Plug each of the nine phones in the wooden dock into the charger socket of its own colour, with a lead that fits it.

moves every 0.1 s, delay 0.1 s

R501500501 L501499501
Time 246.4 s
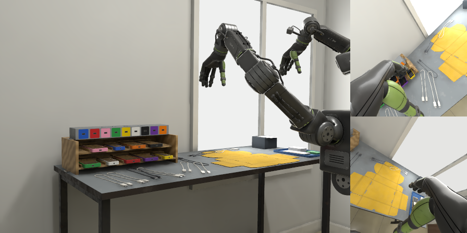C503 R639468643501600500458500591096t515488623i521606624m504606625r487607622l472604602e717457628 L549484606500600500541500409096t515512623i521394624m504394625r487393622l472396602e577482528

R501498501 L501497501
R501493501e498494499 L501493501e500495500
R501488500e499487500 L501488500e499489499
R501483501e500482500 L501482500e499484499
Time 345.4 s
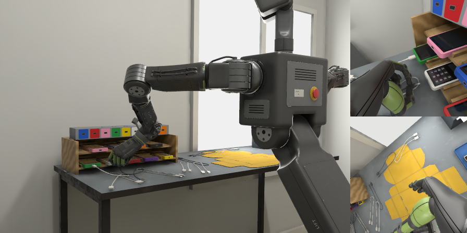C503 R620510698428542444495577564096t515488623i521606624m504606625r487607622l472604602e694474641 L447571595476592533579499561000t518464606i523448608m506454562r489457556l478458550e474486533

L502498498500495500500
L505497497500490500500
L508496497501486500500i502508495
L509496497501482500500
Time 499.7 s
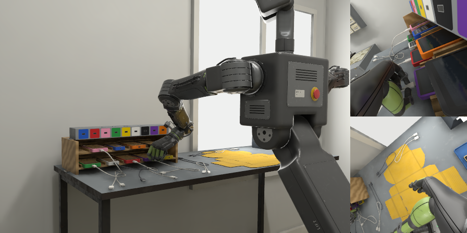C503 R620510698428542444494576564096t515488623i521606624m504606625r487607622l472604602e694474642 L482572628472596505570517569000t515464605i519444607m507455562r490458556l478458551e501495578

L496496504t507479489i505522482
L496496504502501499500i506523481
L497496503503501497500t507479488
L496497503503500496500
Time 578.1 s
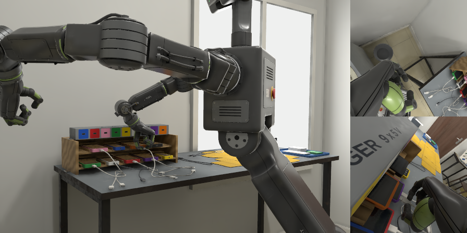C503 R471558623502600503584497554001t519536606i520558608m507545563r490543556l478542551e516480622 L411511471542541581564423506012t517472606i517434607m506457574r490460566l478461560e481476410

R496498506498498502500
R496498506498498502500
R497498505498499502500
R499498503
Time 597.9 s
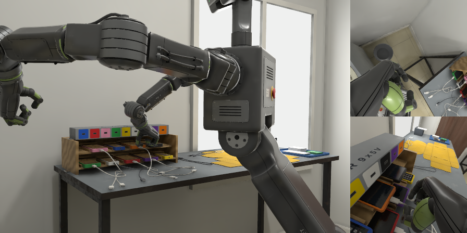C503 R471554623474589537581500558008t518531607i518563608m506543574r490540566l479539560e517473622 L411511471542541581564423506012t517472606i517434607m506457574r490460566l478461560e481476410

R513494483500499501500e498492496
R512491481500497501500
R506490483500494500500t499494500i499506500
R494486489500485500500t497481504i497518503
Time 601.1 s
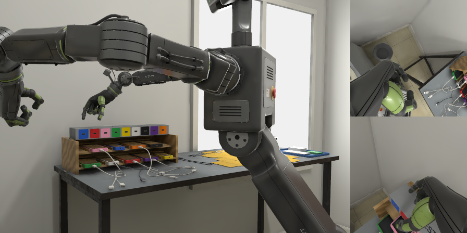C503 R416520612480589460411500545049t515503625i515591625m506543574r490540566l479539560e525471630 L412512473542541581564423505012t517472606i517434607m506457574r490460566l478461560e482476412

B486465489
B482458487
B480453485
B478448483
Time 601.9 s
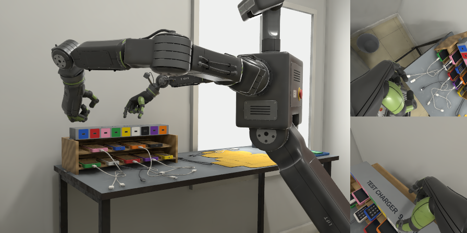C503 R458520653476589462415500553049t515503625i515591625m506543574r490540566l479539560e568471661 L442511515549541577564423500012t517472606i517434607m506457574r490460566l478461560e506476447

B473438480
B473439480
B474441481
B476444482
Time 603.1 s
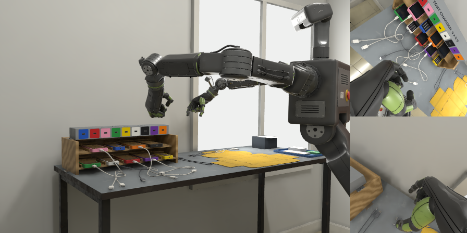C503 R532520710471589465424500564049t515503625i515591625m506543574r490540566l479539560e641471701 L497511575559541569564423491012t517472606i517434607m506457574r490460566l478461560e550476499

hold
hold
hold
R503498501500500501500
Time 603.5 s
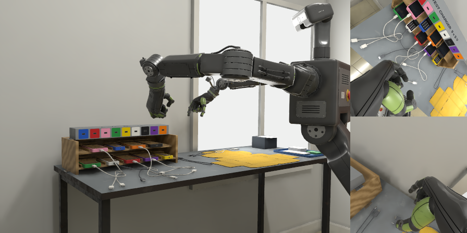C503 R532520710471589465424500565049t515503625i515591625m506543574r490540566l479539560e642471702 L497511575560541569563423491012t517472606i517434607m506457574r490460566l478461560e551476500

hold
hold
hold
hold
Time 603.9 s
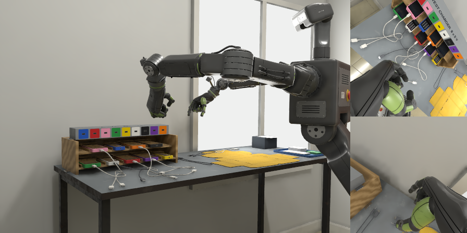C503 R533520711470589465424500565049t515503625i515591625m506543574r490540566l479539560e643471702 L498511575560541569564423491012t517472606i517434607m506457574r490460566l478461560e551476499

R502510500
R504522501
R505532502
R505538502500501500500
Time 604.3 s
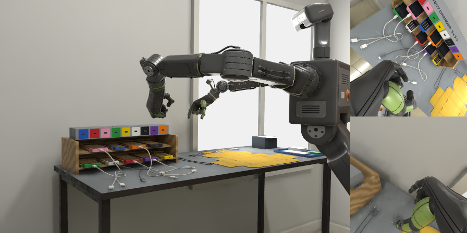C503 R533525711471589465424500564049t515503625i515591625m506543574r490540566l479539560e643473702 L498511575560541569564423491012t517472606i517434607m506457574r490460566l478461560e551476499

R505548502
R505556501
R506558501500501500500
R506553501
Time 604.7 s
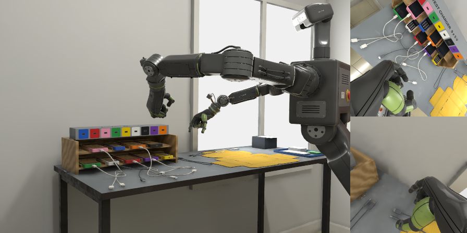C503 R535549712471589465424500565049t515503625i515591625m506543574r490540566l479539560e641487702 L498511575560541569564423491012t517472606i517434607m506457574r490460566l478461560e551476499

R505542501 L502498500
R504532501
R503524501
R503518501501501500500
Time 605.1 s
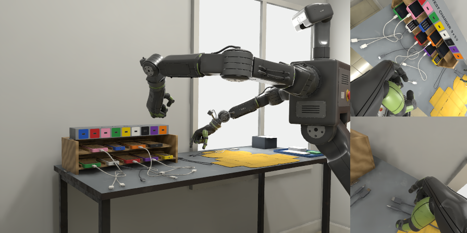C503 R536566712470589465425500566049t515503625i515591625m506543574r490540566l479539560e640496700 L498511575560541569564423491012t517472606i517434607m506457574r490460566l478461560e551476499

R502509500
hold
R502499500
R502499500
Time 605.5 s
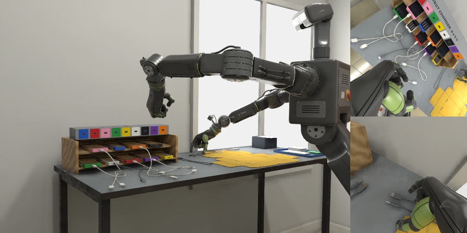C503 R536571712470589466425500566049t515503625i515591625m506543574r490540566l479539560e639499699 L498511575560541569564423491012t517472606i517434607m506457574r490460566l478461560e551476499

R502498498499500500500
R503496490498499498500
R504494482496498496500
R505494478495497494500e497492500
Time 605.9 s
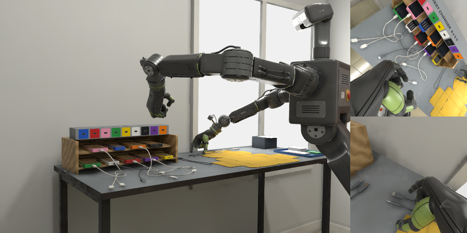C503 R537571709472589464425503566049t515503625i515591625m506543574r490540566l479539560e639497699 L498511575560541569564423491012t517472606i517434607m506457574r490460566l478461560e551476499

R506496479495497494500e496493499
R505502485
R502506494499499499500
R502509498
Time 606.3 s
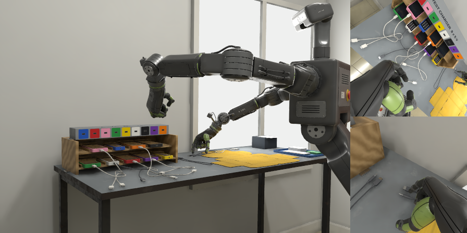C503 R538570702479589459423511563049t515503625i515591625m506543574r490540566l479539560e638495699 L498511575560541569564423491012t517472606i517434607m506457574r490460566l478461560e551476499

R501507500
R499503502
R497501504
R494501506
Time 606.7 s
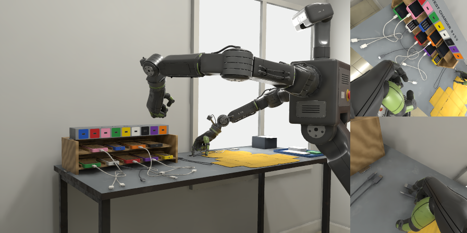C503 R538573702480589458423512562048t515503625i516588626m506543574r490540566l479539560e637499697 L498511575560541569564423491012t517472606i517434607m506457574r490460566l478461560e551476499

R492501507
R492501508i499503500
R494500507t500502499i499500496
R499497503t501508493i500491482
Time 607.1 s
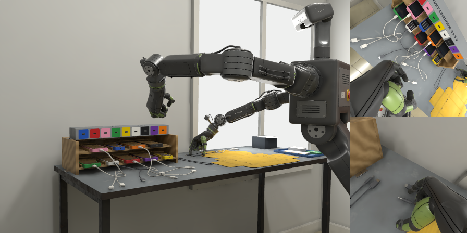C503 R534573705480588458423512562048t515503625i516587626m506543574r490540566l479539560e633502694 L498511575560541569564423491012t517472606i517434607m506457574r490460566l478461560e551476499

R502492501t501512484
R503491502501501502500t500509484i501492488
R503495502503500504500t500508489i501491497
R503502505505500506500t501510495i502490499
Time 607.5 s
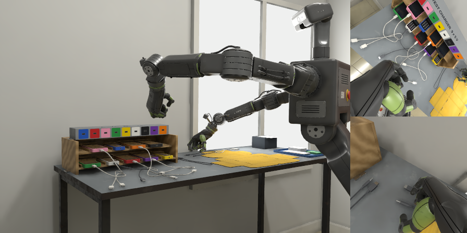C503 R534571706478589459423510563029t516516609i516576608m506543574r490540566l479539560e634500695 L498511575560541569564423491012t517472606i517434607m506457574r490460566l478461560e551476499

R503506507506500507500t501510498
R503505504503500505500t501510500i501495500
R502501501501500502500t500498500i500499499
Rt500498499i500496498m500500498r500500498l500500498
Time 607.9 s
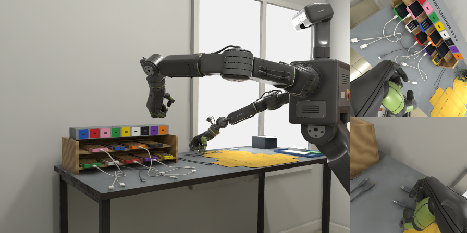C503 R534573709471589465422500563013t517527607i518567608m506543574r490540566l479539560e637501697 L498511575560541569564423491012t517472606i517434607m506457574r490460566l478461560e551476499

Rt500499500i500498500m499500500r500499500l500500499
Rt500503500r500500501l500500501
Rt501504500m500500501r500500501l500500501
Rt500502499i500498499
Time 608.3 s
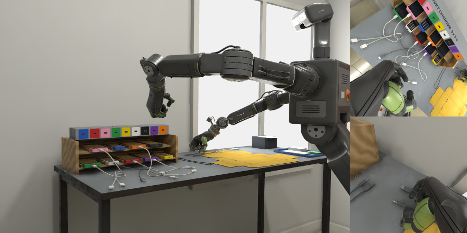C503 R534573708471589465422500563013t517526606i518565608m506543574r490540566l479539560e636501697 L498511575560541569564423491012t517472606i517434607m506457574r490460566l478461560e551476499

Rt501506498i501493498m501500498r500500498l500501498
Rt500501500i500498500m500501500r500500499l501500500
Rt500505499i500496499m500500498r500500498l501500499
Rt500499501i499504501m500500501r500500501l500500501
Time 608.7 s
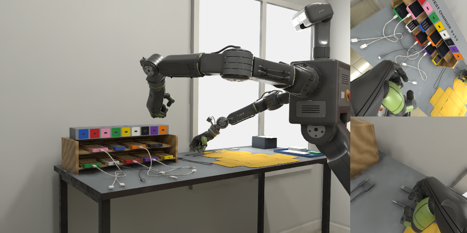C503 R534573709471589465422500563007t518530605i518561607m506544573r490540565l479539559e636501697 L498511575560541569564423491012t517472606i517434607m506457574r490460566l478461560e551476499

hold
Rm500500502l500500501
R499501496504502497500
R497504492507504494500
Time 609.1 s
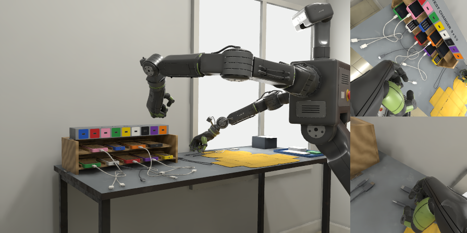C503 R534573709472590466423500564009t518530606i518564607m506543574r490540566l479539560e635500696 L498511575560541569564423491012t517472606i517434607m506457574r490460566l478461560e551476499

R495506492508504493500
R497508494507504494500
R499508497504502497500
R501507499
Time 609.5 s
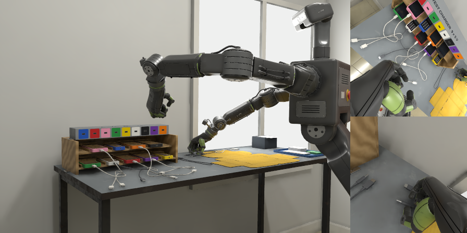C503 R532577706479595477426500568009t518530606i518565607m506543574r490540566l479539560e628497691 L498511575560541569564423491012t517472606i517434607m506457574r490460566l478461560e551476499

R502507500
R502506500
hold
Rt499499501
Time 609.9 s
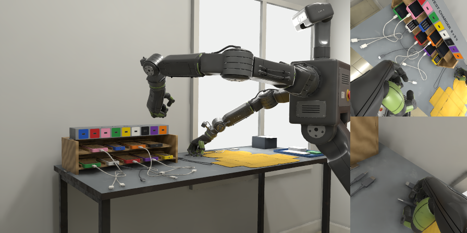C503 R531579706478595477426500568009t518530606i518564607m506543574r490540566l479539560e628499690 L498511575560541569564423491012t517472606i517434607m506457574r490460566l478461560e551476499

Ri500500501
hold
Rt499499502
R503503499
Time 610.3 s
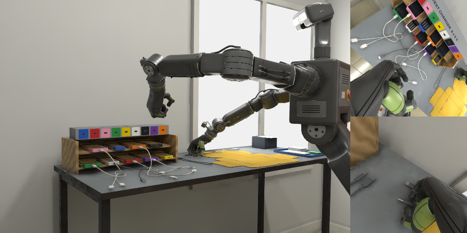C503 R531579706478595477426500568010t518529606i518564607m506543574r490540566l479539560e628499690 L498511575560541569564423491012t517472606i517434607m506457574r490460566l478461560e551476500

R503501499t499504501i500496501
hold
Rt500504500i501495500
Rt500503500i501495500
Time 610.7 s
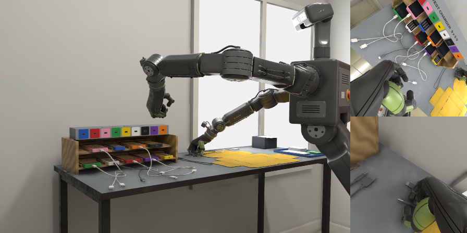C503 R531579706479595477426500568006t518532606i518561608m506543574r490540566l479539560e628499690 L498511575560541569564423491012t517472606i517434607m506457574r490460566l478461560e551476500

Ri501495500
Rt499502500i500495500
Rt499497500i500495500
Ri500495500
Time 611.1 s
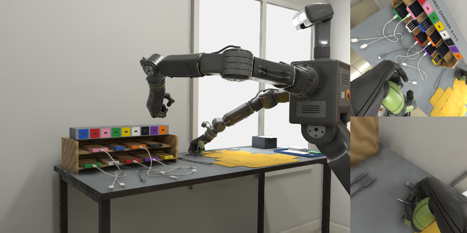C503 R532579706479595477426500568001t518534606i519556608m506543574r490540566l479539560e628499690 L498511575560541569564423491012t517472606i517434607m506457574r490460566l478461560e551476499

Rt500501499i500498498
Rt501507497i501495496m500500497r500500498l500500498
Rt501512496i502492495r500500497l501500497
Rt501510496i502492495m500500497
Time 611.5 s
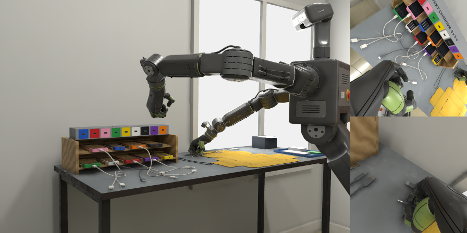C503 R532579706479595477426500568000t518535605i519553607m507543573r490540565l479539559e628499690 L498511575560541569564423491012t517472606i517434607m506457574r490460566l478461560e551476499

Rt500510496i501491495m500500497r500500497l501501497
R501497500i499490494m500500497r500500497
R502493500t501510495m500500497l500500498e502500503
R502489500t502509496i498493496m500500497r500500497l500500498
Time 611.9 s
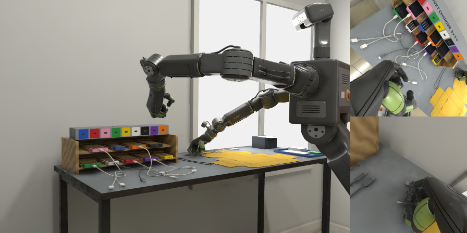C503 R532578706479595477426500568000t516535606i521552607m507543569r490540561l479540555e628498690 L498511575560541569564423491012t517472606i517434607m506457574r490460566l478461560e551476499

R502486500t503505498i500496498m500500497l500500498
R501483499t502504498i500497498m500500497r500501497l500501498
R501483499m500500497l500501498
R502489499i500496498
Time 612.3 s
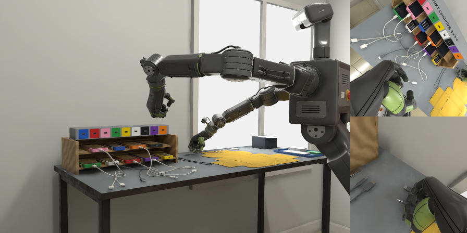C503 R532573706479595477426500568000t518535606i520553608m507543565r490540558l479540553e629495693 L498511575560541569564423491012t517472606i517434607m506457574r490460566l478461560e551476499

Rm500501498r500501499l500501499
hold
hold
R501508500501500499500r499501499l500500499
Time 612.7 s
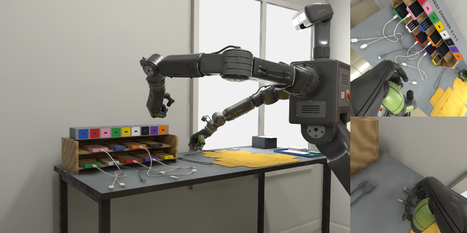C503 R532571706479595477426500568000t518535606i519553608m507544563r490541557l478542551e630493693 L498511575560541569564423491012t517472606i517434607m506457574r490460566l478461560e551476499

R502517500503500497500
R502518499503500497500e493516490
R501513499503500498500e496515492
R502509500502501499500
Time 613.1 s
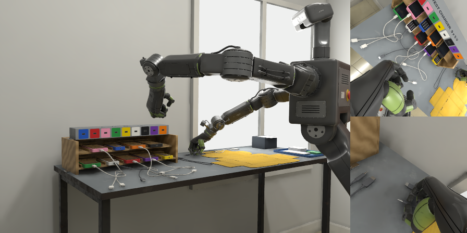C503 R532578706483597480426500568000t518535606i519553608m507544563r490542556l478542551e628498691 L498511575560541569564423491012t517472606i517434607m506457574r490460566l478461560e551476499

R502506500501501499500t501503499i501497498r500501500
Rt500501500i500499500
R502504500t500499500i500501500r500499500
Rt499496501i499504501r500499500
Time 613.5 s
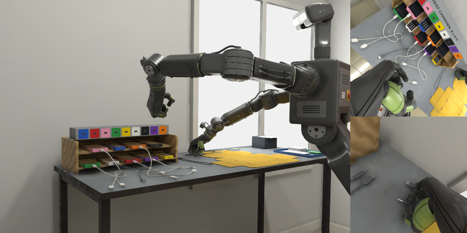C503 R532579706483597482427500568000t518535605i519553607m507544563r490543556l478542551e627500689 L498511575560541569564423491012t517472606i517434607m506457574r490460566l478461560e551476499

Rt500494501i499506501
Rt499494501i498510501m500499505r500499504l501498502
Rt499494502i498510501m500500506r500499503l501498505
Rt499494503i498510502m500500506r500499507
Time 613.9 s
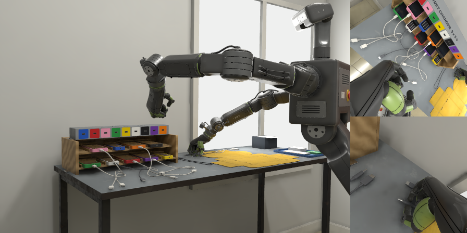C503 R531579706483597482427500568005t518532604i519559606m507544566r490541558l478540552e627500689 L498511575560541569564423491012t517472606i517434607m506457574r490460566l478461560e551476500

Rt499499503i499505502m500500507r500499507l500499507
Rt500501501i501497500r500500505l500500504
Rt500505498i501491497m499500500r500501499l500501500
Rt500508496i502488495m500500497r500500497l501501497
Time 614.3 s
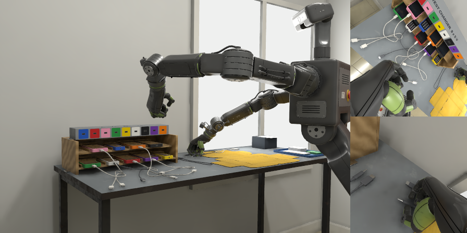C503 R532579706483597482427500568006t518532605i518562607m507544573r490540565l478539559e627500689 L498511575560541569564423491012t517472606i517434607m506457574r490460566l478461560e551476499

Rt500509497r500500497
R502502500t499499503i499502503m500500503r500500503l500499503
Rt500499502i500501502r500500503l500499503
Rt500502500i500497499m500501500r500501500l500500501
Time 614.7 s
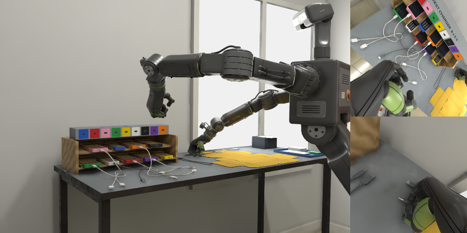C503 R532579706483597482427500568000t518536604i519556605m506543572r490540564l479539558e627500689 L498511575560541569564423491012t517472606i517434607m506457574r490460566l478461560e551476500

Rt500506498i501493497m500500497r500500497l501501497
Rr500500497
Rt500508497i501492497m500500497r500500497
Rm500500497r500500497l500500498
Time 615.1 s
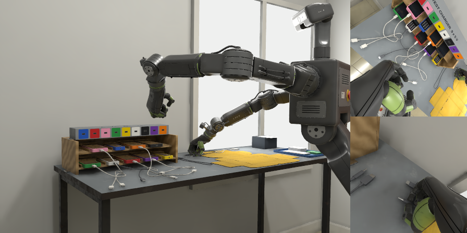C503 R532579706483597482427500568000t518536604i519555605m506543570r490541562l479540556e627500689 L498511575560541569564423491012t517472606i517434607m506457574r490460566l478461560e551476500

Rt501509497i502492496m500500497l500500498
Rm500500497r500501497l500500498
R503502499
R502499499m500500497r500501497l500501498
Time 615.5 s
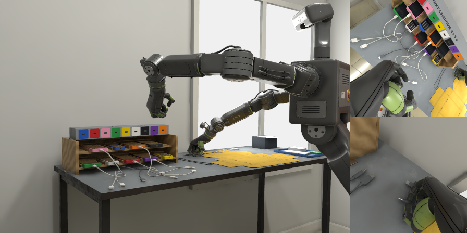C503 R532579706483597482427500568000t519537604i521555606m506544566r490541559l479540553e627500689 L498511575560541569564423491012t517472606i517434607m506457574r490460566l478461560e551476499

R502495499
R502490499
R501486499t500505498i498494497m500501499r499501499l500501499
R501483499t500502500i498496499m500501499
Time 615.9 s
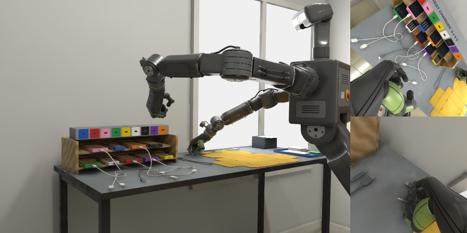C503 R532576706484597482427500568000t518537605i521555606m506544563r490542556l478541552e628497691 L498511575560541569564423491012t517472606i517434607m506457574r490460566l478461560e551476499

R502483500m500501499
R502488501t501502499i501496498
Rt501503498
hold
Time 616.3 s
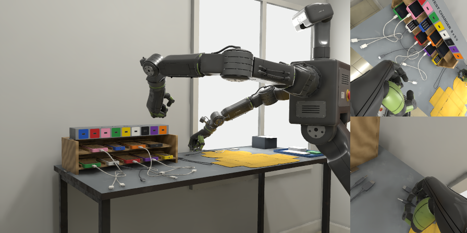C503 R532572706484597482427500568000t518536606i519555607m506545563r490542556l478542551e629494692 L498511575560541569564423491012t517472606i517434607m506457574r490460566l478461560e551476499

Rt500505498i500495497r500501500
R502497499t500506498i501494497
R505488497500505501500t501508497i502492496
R508478497500510501500t501509496i502491495
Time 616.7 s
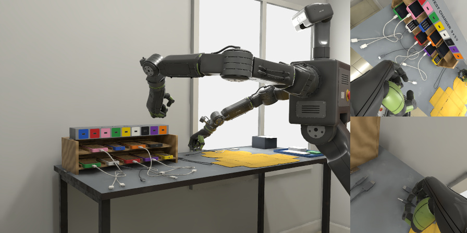C503 R532571706483597482428500569000t518537606i519555607m506545563r490543556l478542551e629494692 L498511575560541569564423491012t517472606i517434607m506457574r490460566l478461560e551476499

R511470496499514502500
R513464493498518502500
R516455491498523502500t501510495i500490494
R521451488498526502500t502512494i501488492
